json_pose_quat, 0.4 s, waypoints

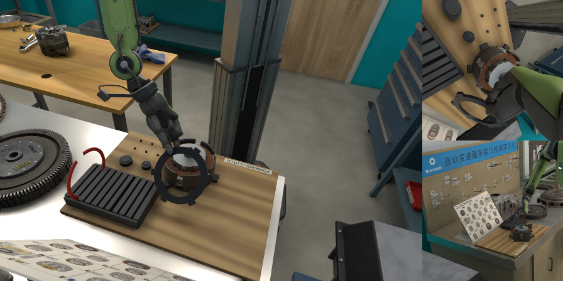R 219 -507 162, 90 -7 -44, -31 61 -73, 0, tips 15 39 124, 23 53 125, 6 53 126, -10 43 56. Base. Camera 654 -703 617, -61 44 -66, 53 84 7
{"arm": {"position": [0.219, -0.507, 0.162], "rotation": [0.462, -0.359, 0.768, -0.260], "gripper": 0.000, "thumb": [0.015, 0.039, 0.124], "index": [0.023, 0.053, 0.125], "middle": [0.006, 0.053, 0.126], "ring": [-0.010, 0.043, 0.056]}, "base": [0.000, 0.000, 0.000]}

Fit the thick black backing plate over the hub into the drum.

{"arm": {"position": [0.193, -0.481, 0.152], "rotation": [0.515, -0.494, 0.623, -0.321], "thumb": [0.021, 0.082, 0.097], "index": [0.019, 0.032, 0.114], "middle": [0.004, 0.030, 0.110]}}
